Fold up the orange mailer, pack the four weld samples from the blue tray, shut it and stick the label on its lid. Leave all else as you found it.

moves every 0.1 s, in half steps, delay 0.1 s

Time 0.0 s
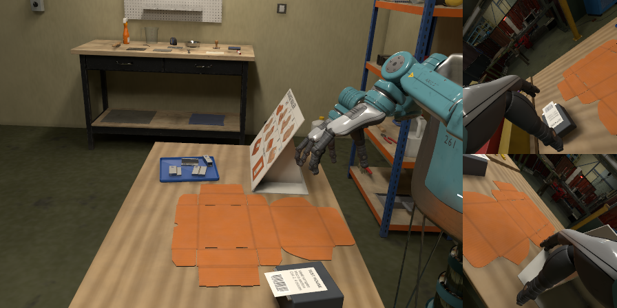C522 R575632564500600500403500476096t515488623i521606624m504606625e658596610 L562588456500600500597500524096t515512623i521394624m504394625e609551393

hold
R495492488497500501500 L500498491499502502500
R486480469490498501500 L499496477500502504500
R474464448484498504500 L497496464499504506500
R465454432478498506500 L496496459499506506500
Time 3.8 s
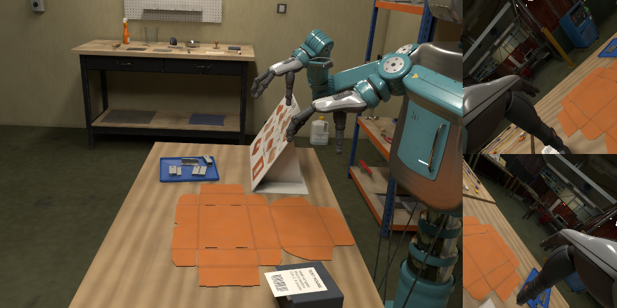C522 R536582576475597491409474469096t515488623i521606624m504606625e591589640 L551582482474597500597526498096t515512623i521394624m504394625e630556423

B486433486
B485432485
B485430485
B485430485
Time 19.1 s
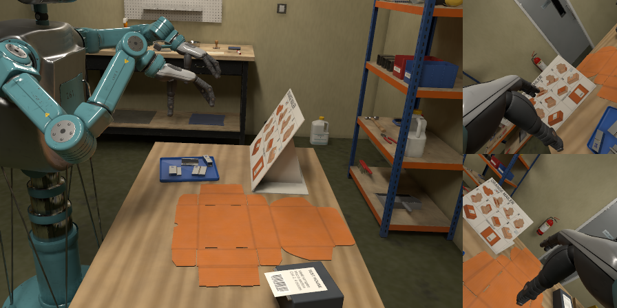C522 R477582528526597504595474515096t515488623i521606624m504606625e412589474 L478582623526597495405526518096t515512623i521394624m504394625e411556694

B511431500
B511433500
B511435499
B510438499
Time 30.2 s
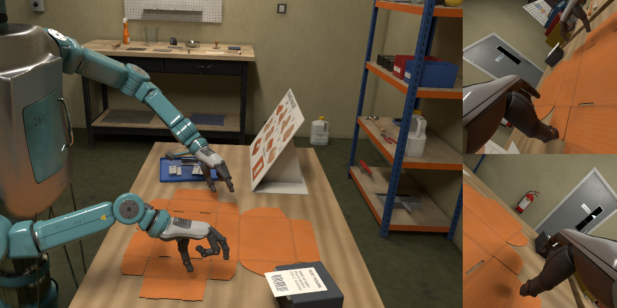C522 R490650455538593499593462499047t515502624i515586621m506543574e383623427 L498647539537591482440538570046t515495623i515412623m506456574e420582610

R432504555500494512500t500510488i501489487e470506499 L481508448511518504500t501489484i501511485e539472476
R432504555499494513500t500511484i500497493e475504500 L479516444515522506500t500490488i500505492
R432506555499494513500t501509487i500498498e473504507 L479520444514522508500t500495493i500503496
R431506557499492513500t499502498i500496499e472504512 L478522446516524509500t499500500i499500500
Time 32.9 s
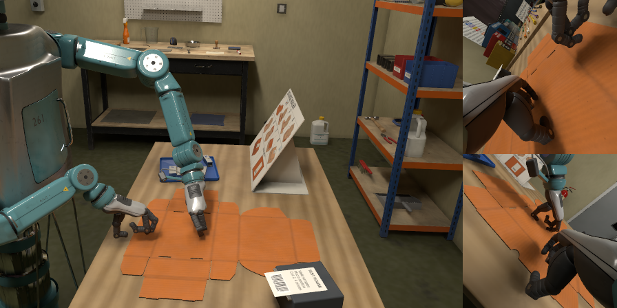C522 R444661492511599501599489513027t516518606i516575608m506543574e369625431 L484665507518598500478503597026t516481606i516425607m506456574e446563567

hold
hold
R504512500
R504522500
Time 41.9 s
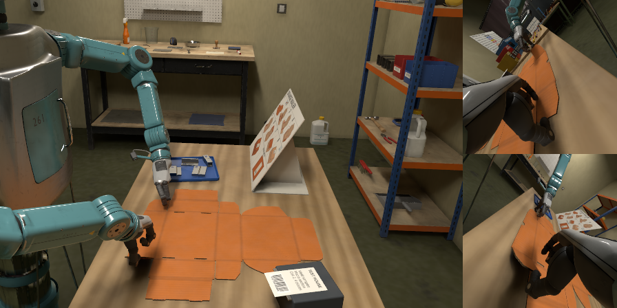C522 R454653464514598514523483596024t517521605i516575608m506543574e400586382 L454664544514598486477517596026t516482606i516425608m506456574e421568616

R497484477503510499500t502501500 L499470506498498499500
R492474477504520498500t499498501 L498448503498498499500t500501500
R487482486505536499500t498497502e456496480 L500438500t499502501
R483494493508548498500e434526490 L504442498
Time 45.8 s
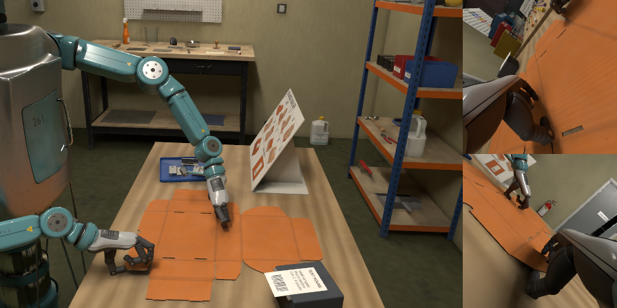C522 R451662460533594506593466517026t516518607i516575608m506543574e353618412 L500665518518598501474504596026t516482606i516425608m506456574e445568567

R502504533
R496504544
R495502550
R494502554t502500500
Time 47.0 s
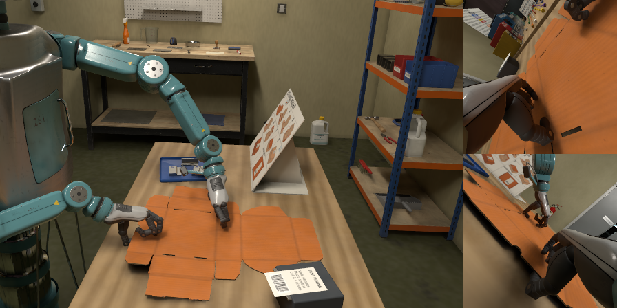C522 R450662490533594505593466517026t516518607i516575608m506543574e359625432 L499663517518598500474504596027t515483608i516425608m506456574e445565568

R500502500 L447476460t501499499e502470524
L440490452
Rt501499500 L445504455
L461520471
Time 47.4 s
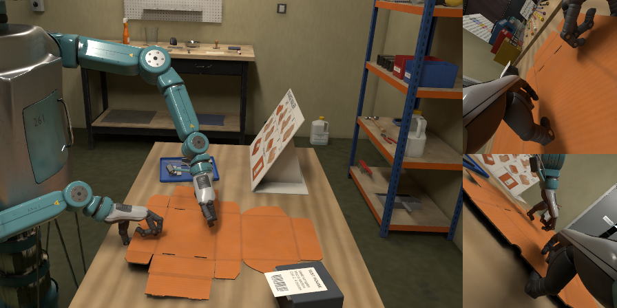C522 R450662491533594506593466517026t517519606i516575608m506543574e359625432 L488660508518598500474505596027t516482607i516425608m506456574e446561571

Rt501499500 L480528486
L493530496
L498524499
L498522499
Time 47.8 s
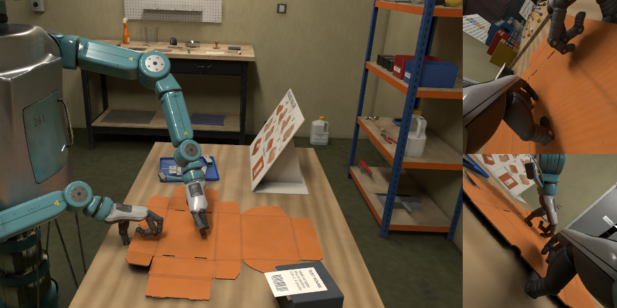C522 R450662491533594506593466517026t517518606i516575608m506543574e359625432 L485664507518598500474505596026t516482606i516425608m506456574e445565570

L500524500
L500522500
hold
hold
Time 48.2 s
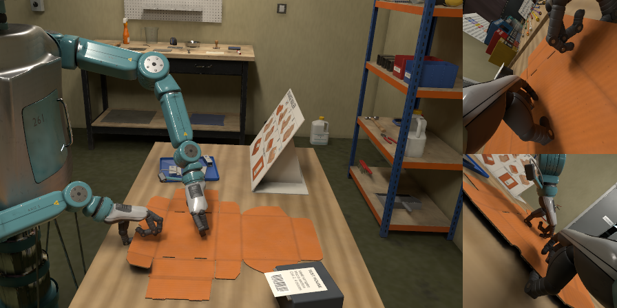C522 R450662490533594506593466517026t518518606i516575608m506543574e359625432 L485665507518598501474504596026t516481606i516425608m506456574e445565569

R504496509500502500500e507500504 Lt501500501
R507488516501502503500e519502506
R511476518499502506500e534502501
R517468514500502509500t500501499e549502495
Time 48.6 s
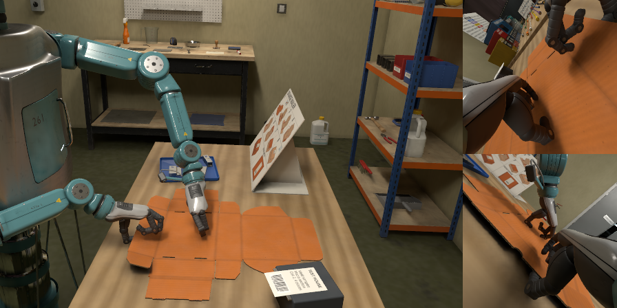C522 R451661492531595505594469516028t517517607i516575608m506543574e363625432 L485665507518598501474504596026t516481606i516425607m506456574e445565569

R522464510499500511500e559502494 Lt501501501
R527464509498500512500e558500503
R533466507498500515500t501502499e563498506
R537468507498502515500e570494506
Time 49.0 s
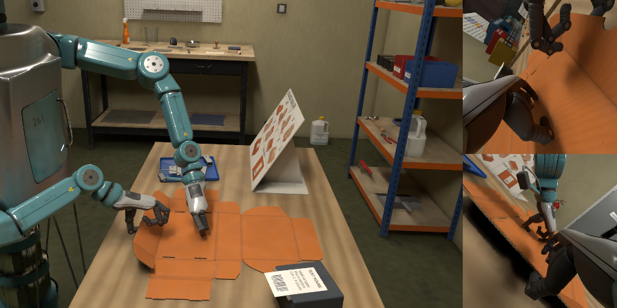C522 R455655494523597503596477516028t517517607i516575608m506543574e375625432 L485665507518598501474504596026t516481606i516425607m506456574e445565569

R541472505498504515500e567492511
R545476502499508513500t501502499e566490514
R544482500500510509500t500503498e559488510
R535488499499508502500e538492506 Lt502501501
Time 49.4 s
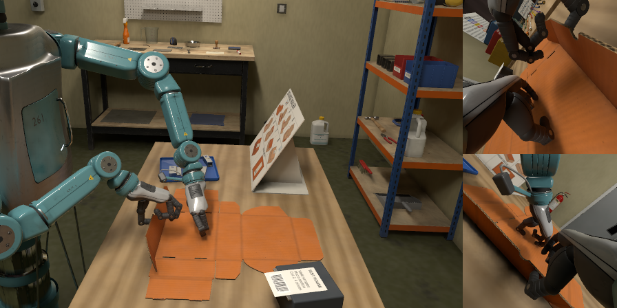C522 R462651494514599501598486512027t517518607i516575608m506543574e387623434 L485665507518598501474504596026t516481606i516425607m506456574e445565569

R501496498501498489500
R463500497503488479500e444508466
R437490485503486474500t500501499
R428480473505490475500 Lt502502502
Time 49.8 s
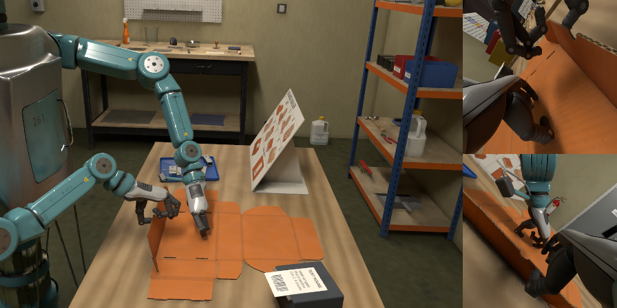C522 R456649493527596504595473516025t517520605i516575608m506543574e379624427 L486665507518598501474504596026t516481606i516425607m506456574e445565569

R428486468505494480500
R431500472504496484500t499498501
R435516477501498489500
R441530483501500494500
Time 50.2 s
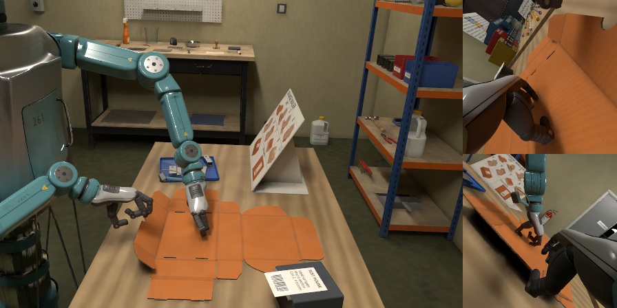C522 R442648487538592507590461519026t517519606i516575608m506543574e363621416 L486665507518598501474504596026t516481606i516425607m506456574e445565569

R460544489e461488480
R481552494501500498500e481494489
R495556497e491500500
R503550499e497502505 Li500499500
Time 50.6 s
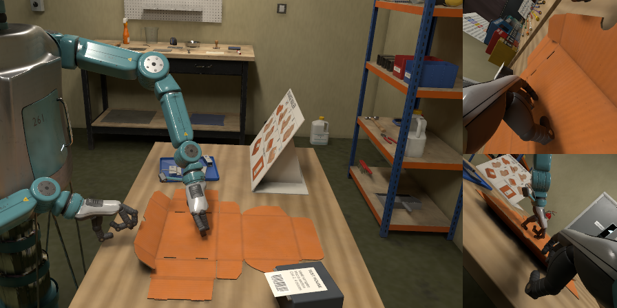C522 R436658486540591508589459518026t516518606i516575608m506543574e357620414 L486665507518598501474504596026t516481606i516425608m506456574e445565569

R516518504 Lt502503502
R527484509499502502500
R538470515498508503500i500501500
R541470521498512508500
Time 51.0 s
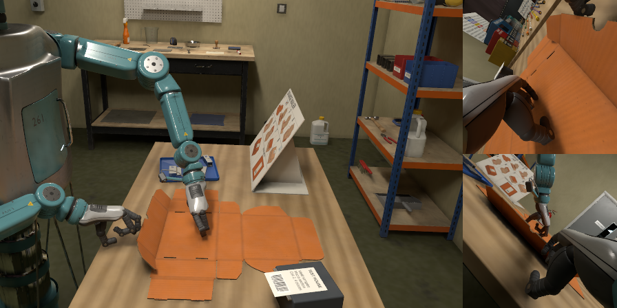C522 R440658487540592507590460516026t516518606i516574608m506543574e359621418 L486665506518598501474504596026t516482606i516424607m506456574e445565568

R536474523498512515500i500502500 Li500501500
R529480519499510518500
R524484514498508520500
R525486512497508521500i500503500
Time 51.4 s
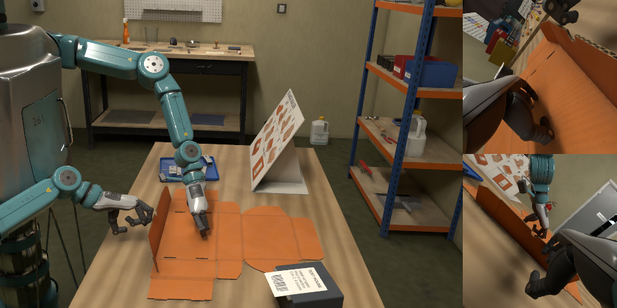C522 R445654490530596503595470509025t516518606i516574607m506543574e366624427 L486665506518598501474504596026t516482606i516425607m506456574e445565568

R532486516496506528500e565506539
R537488519497502533500e579502538
R529492514498498524500i500503501 Lt502503503
R513498505
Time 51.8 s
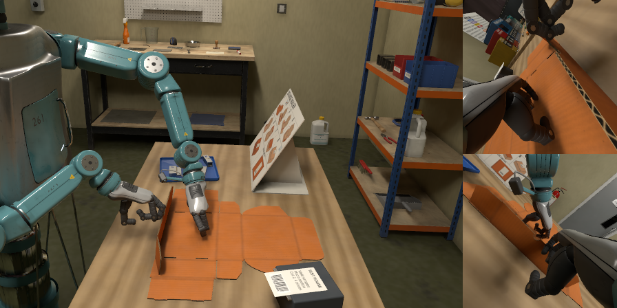C522 R450651493512599501599488507026t516518606i516574607m506543574e378625434 L486665506518598501474504596026t516482606i516425607m506456574e445565568

Ri499504501
Ri499504501
hold
R512502500499500506500
R525502500499500513500i499505501e536494509
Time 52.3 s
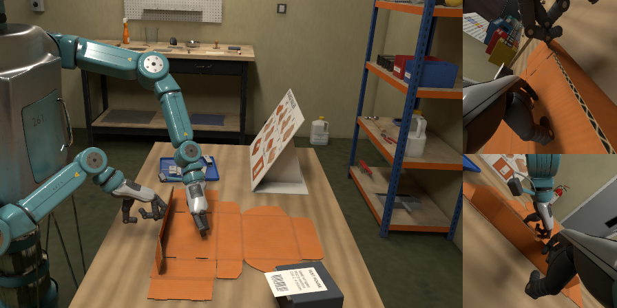C522 R450651493511599501599489507026t516518606i516574607m506543574e379625435 L486665506518598501474504596026t516482606i516425607m506456574e445565568

R532504500499500518500e552492506
R532508500497500517500e551490504 L497524501
R530512496498500512500i499505502e537492500 Lt503503503
R529518489i499505502
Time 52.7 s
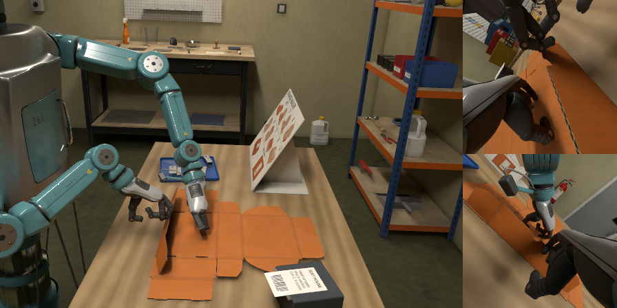C522 R455651494503600500600497507026t516518606i516575607m506543574e387623435 L486664506518598501474504596026t516482606i516425607m506456574e445565569

R529522485
R527522485i500501501
R525524489
R524524491i500499500
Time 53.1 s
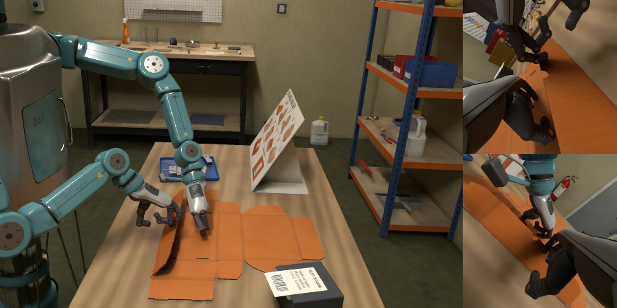C522 R460654491501600500600499507028t516518606i516578609m506543574e390623434 L486665506518598501474504596026t517482606i516425607m506456574e445565568

R519526490 Lt502503503
R517532487500500500500
R515534486500500500500 Lt502503503
R512534486497502501500
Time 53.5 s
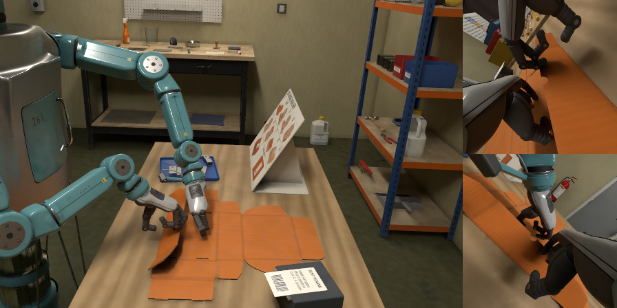C522 R463657491504600501600496509025t516518606i517573607m506543574e390622433 L486665506518598501474504596026t516482606i516425607m506456574e445565568

R500520484498502499500 Lt502503503
R480498479499502495500i497508503
R459482475500504488500i497507503
R442476476501502482500e427508470
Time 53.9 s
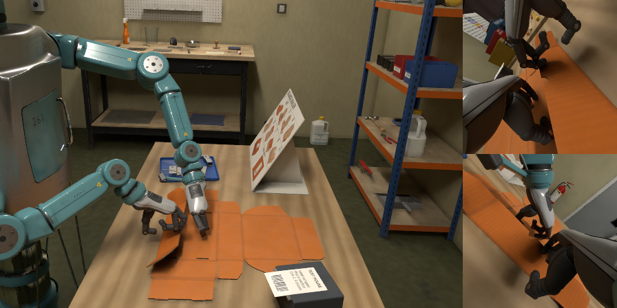C522 R461656488511599501599489508027t516518606i516577608m506543574e384623429 L486665506518598501474504596026t517482606i516425607m506456574e445565568

R431486475501502478500e414504460
R426502469501500478500i499499500
R440510475501500482500
R470506488i500498499 Lt501503503
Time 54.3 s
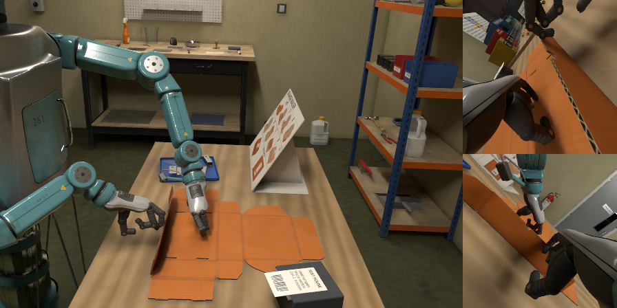C522 R447654483527596502596473508028t516518606i515579609m506543574e366623420 L486665506518598501474504596026t517482606i516425607m506456574e445565568

Ri500497498
hold
Ri500498499
hold
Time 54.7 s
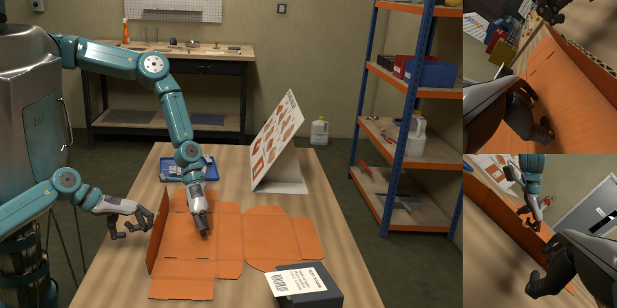C522 R445654482530596502595470507027t516518606i516576607m506543574e365623420 L486665506518598501474504596026t516482606i516425607m506456574e445565568

Ri500499500
R502502497 L497520501
R498498483 L498504499
R494496469500498500500 L493488501497502501500
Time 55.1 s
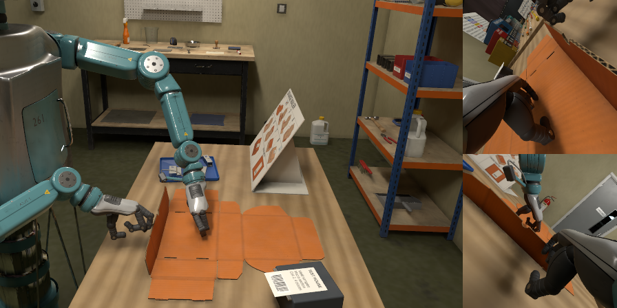C522 R445654481529596502595471507026t516518606i516575607m506543574e364622418 L486665506518598501474504596026t516482606i516425607m506456574e445564568

R492494461501498498500 L458482501499508506500
R492492461 L425484503499516511500t500500499
R493494468501498498500 L425494503501520514500t499498498
R496498475 L443500502501522514500t499498498
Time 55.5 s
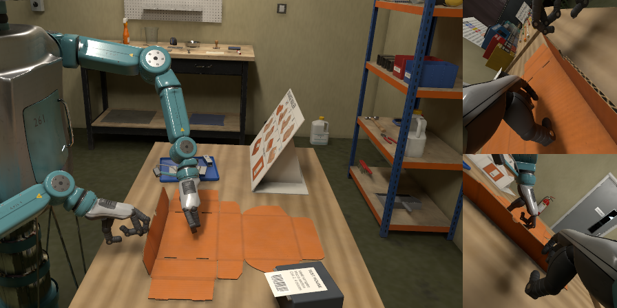C522 R443652474530595503595470508026t516518606i516575607m506543574e362619410 L475662507512599499482503598028t517484608i516425607m506456574e446559572

R498498478 L453504498503522515500
R497498477498500499500 L457506499503522515500
R495498472 L469512498500516512500
R496496463501500498500e495476460 L484520500499508506500
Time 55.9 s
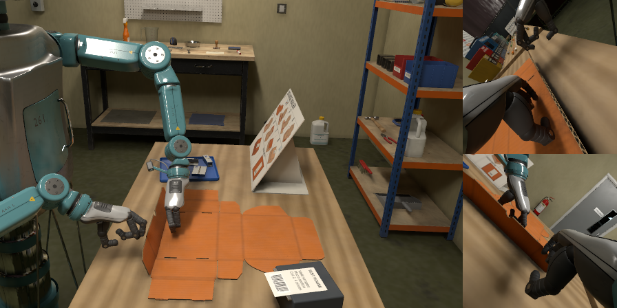C522 R443652469531595502595469509026t516518606i516575607m506543574e360616405 L465662507502600500497500600027t516482607i516425607m506456574e446558569

R495496460501500498500 L493526501
R497500461499500497500 L498524499
R503522474499500497500 L497522501502500501500
R513544489501500498500 Lt500499500
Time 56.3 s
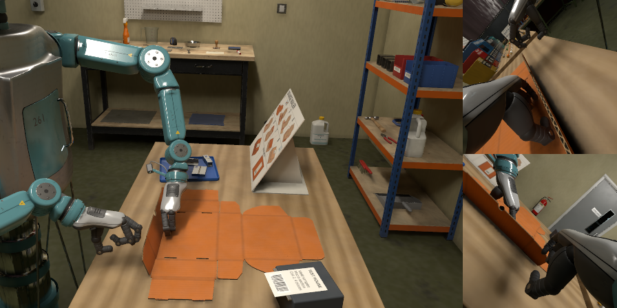C522 R442651461533594503594467509026t516518606i516575607m506543574e359612398 L464665507501600499499501600026t516482606i516425607m506456574e446560568

R524546495501500498500
R529532498 Li500500501
R538512501 Li500500502
R547498502
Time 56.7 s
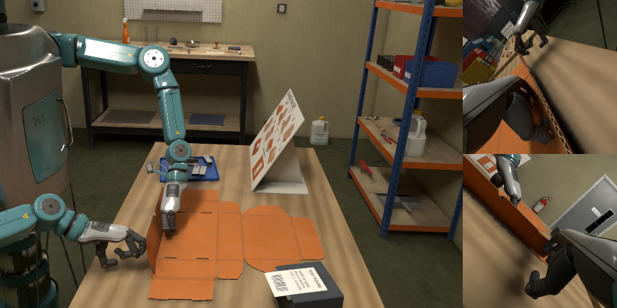C522 R446659460534594503594466509026t516518606i516575607m506543574e361614401 L464665507501600500499500600026t516481606i516425606m506456574e446560568

R552494506499500502500i500501500
R550494513500500504500e550510513 Lt499501501
R546494520500500504500e552510518
R542496526499500506500 Li499499503
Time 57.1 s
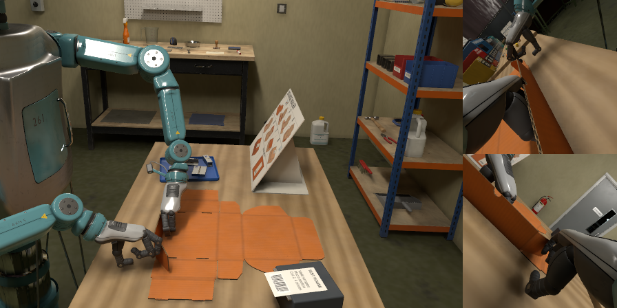C522 R456658462532595503594467509026t516518606i516575607m506543574e371616404 L464665506500600500499500600025t516481606i517425607m506456574e446560568

R535498536501500507500
R528498539501500507500i500501501 Li499498503
R521500544500500509500
R514500547499500511500 Lt499501501
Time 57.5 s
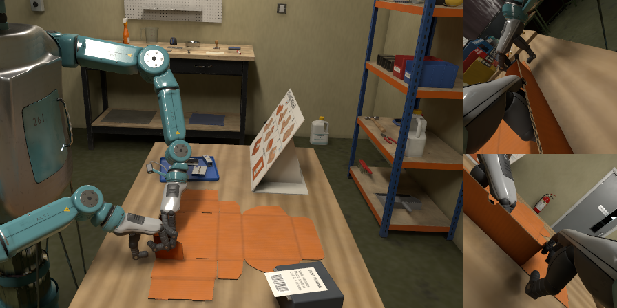C522 R463657469528596502596472509026t516518606i516576608m506543574e379619412 L464665506500600500499500600026t516482606i516426607m506456574e446560568

R509498549499500511500 Li499497503
R506498547500500509500
R504498534
R503500515499500502500i500499499 Li499496503
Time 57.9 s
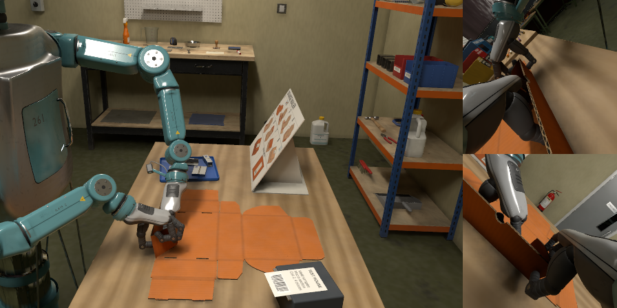C522 R464657479521598502597479509028t516517607i516576608m506544574e383621420 L464665506500600500499500600026t516482606i516426607m506456574e446560568

R503500502
Li499495503
Rt501501500
R503498502499500502500t500501500i500496500
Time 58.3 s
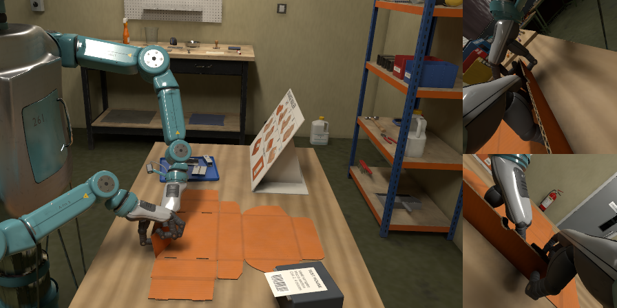C522 R464657480521598501597479509027t516517607i516575607m506544574e383621420 L464665506500600499499501600026t516482606i516426607m506456574e446560568

R502494508500502504500i501491501
R501492514501504507500i501488501 Li499494503
R499494513500506509500i501494500
R498498508499506511500t501506499i500500498m500500499 L499522502
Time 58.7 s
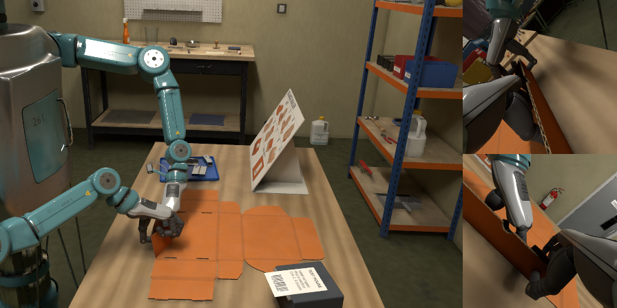C522 R464656482517599501598483508022t516518607i517566608m506544574e385622423 L464665506500600499499501600026t516482606i516426607m506456574e446560568

R495500504499506511500t501512497i501497496m500500497
R495500501500504509500t502517495i502491494 Li499494504
R497498501500504509500t502515495m500500497 Li499493504
R497498501500506509500t502516495i501490497m500500497e510498506
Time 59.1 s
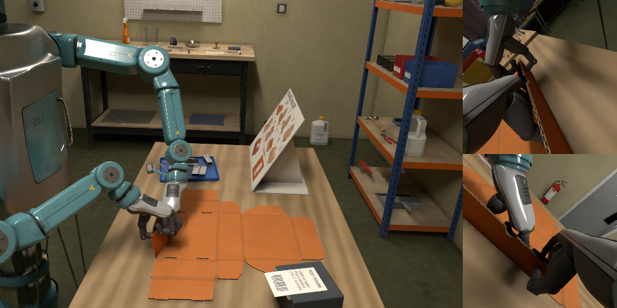C522 R462656482510599500599490504010t516527605i519560603m506544572e386622426 L464665506500600499499501600026t516481606i516426607m506456574e446560568

R497498501501506507500t502514495i501493499m500500497
R500498500500504504500t503514495i501494500m500500497
Rt503514494i501495500m500500497
R506498501500502500500t501501501i498509506m500498504 Lt499502502i499492504
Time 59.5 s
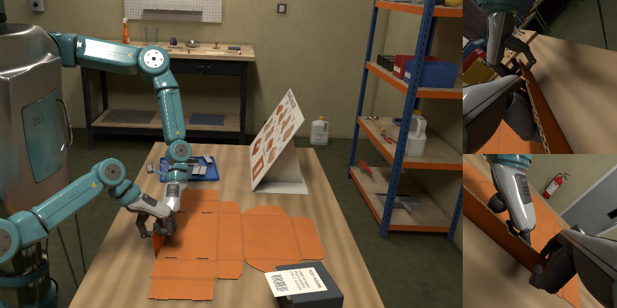C522 R460656482505600499600495501002t517532606i520553602m506546570e387622426 L464665506500600499499501600026t516481606i516426607m506456574e446560568

Ri497511506m500497505 Li498492504
Rm500497505
Rt501501499i499503501 Li498491504
R503492499t501495498i500505499m500499503
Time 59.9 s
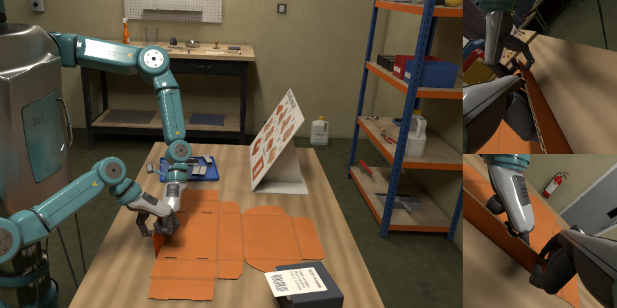C522 R461655482505600500600495501007t517531608i518563609m506544574e388622427 L464665506500600499499501600026t516481606i516425607m506456574e446560568

R503472499t500489499i499509499m500499502
R504460500500496500500t498486499i498512499 L500504504500498500500
R503462502500490500500t498488500i499508500 L502478508498492499500
R507468504499476502500t499492499m500501498 L505442512498484496500
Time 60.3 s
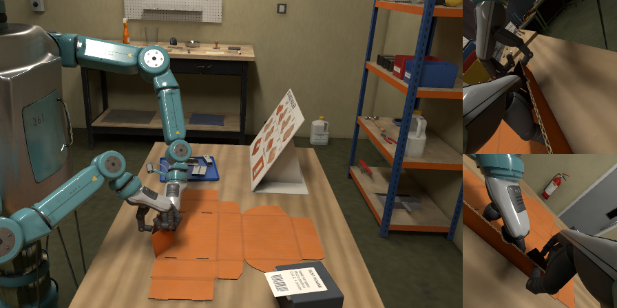C522 R461649483505600500600495503024t516519607i516573608m506543576e390621426 L463664507500600499498501600029t516483608i515421610m506456574e446559571

R508476507499460502500t500499499 L507412516498480496500t500499499i500502499
R510486510499446502500t500502499 L504412521498472496500i501507497
R514494512499434502500 L497432526496462495500
R516500516499426502500t500501500 L488458533491448495500t501499499i501504498
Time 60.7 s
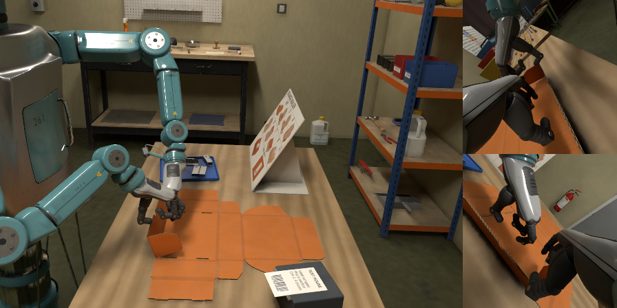C522 R463645484504600500594496534027t516517606i516575608m506544575e397617419 L465648511504600497480504598028t516482607i516422609m506456574e444545582

R516502516498420503500 L483480538490438494500e464538599
R513504517498418503500 L476494542491432492500e456570594
R513508517498418503500 L476498542492430491500e449588581
R509516524499418502500 L476500546492428491500e453584558
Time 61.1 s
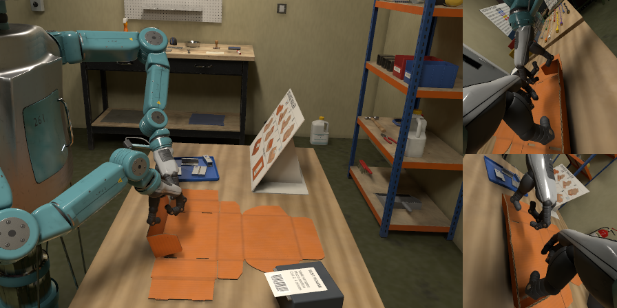C522 R466645488502600500559499580027t516518607i516575608m506544574e409608412 L461643518511599494439512578026t516481606i516424608m506456574e435558602

R504526530499420502500 L476500546491428492500e462572534
R494548535499430502500 L475500543491428492500e471566514
R484572537501446503500 L476502542492430491500e479562500
R482578527501466503500 L470506540493440489500e481558496
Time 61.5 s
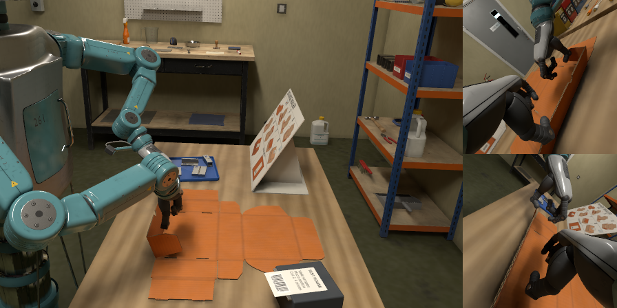C522 R466653495501600500510500600027t516518607i516575608m506544574e417604420 L456643528519598495409520536026t517481606i516424608m506456574e428572606

R490568513499486502500 L463514541494454490500e478552499
R496552502 L455524543497472489500e472542509
R498538499 L449534545499488490500
R498524499 L450534539499498490500
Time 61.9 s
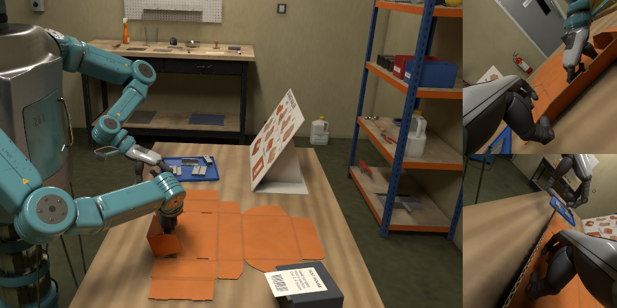C522 R464665497500600500499500600026t516518606i517574607m506544574e417606425 L448646537528596497404528508026t517481606i516424608m506456574e422581609

R499524497 L460528530499502493500e455528527
Ri499501501 L479518520500500496500e463522520
L492508509501500498500
hold
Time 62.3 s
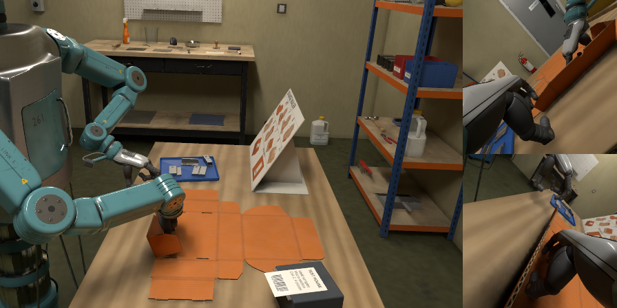C522 R464665497501600500500500600026t516518606i517575607m506544574e417606425 L441650543533595497406533507026t516481606i516424608m506456574e415585612

Ri499502502
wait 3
Rt499500501i499502503
Ri499503503 L506502501
hold
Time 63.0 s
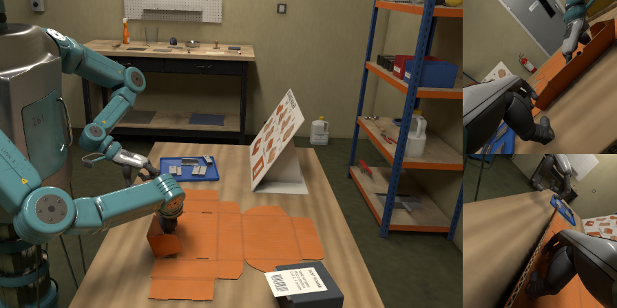C522 R464665497501600500499500600026t516518606i516574607m506544574e417606425 L441651543533594497406533508026t516481606i516424608m506456574e415585612

hold
L503502502
Ri499504503
hold
L504508500
L508530502
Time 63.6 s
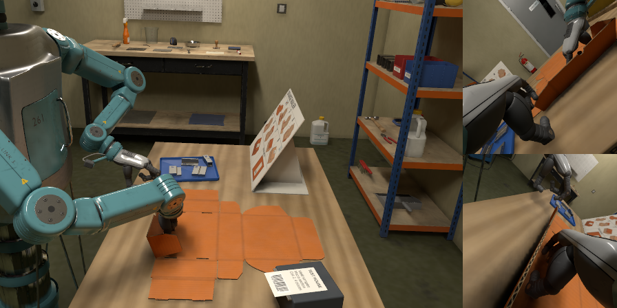C522 R464665497501600500500500600026t516518606i516575607m506544574e417606425 L441651543533594497406533508026t516481606i516424608m506456574e415585613

L514546503499500497500
Ri499505504 L523542504
Ri498505504 L533528503e509502492
L543510501e517490494
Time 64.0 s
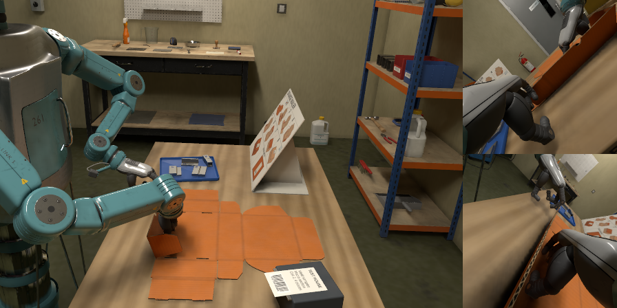C522 R464665497501600500500500600026t516518606i516574607m506544574e417606425 L445659544534594497406534507026t516481606i516424608m506456574e415588611

L548496500e518484496
Ri498506504 L551492495501500503500e519482495
L551494487500500504500e520486489
Rt498500501 L548496481499500506500e523490483
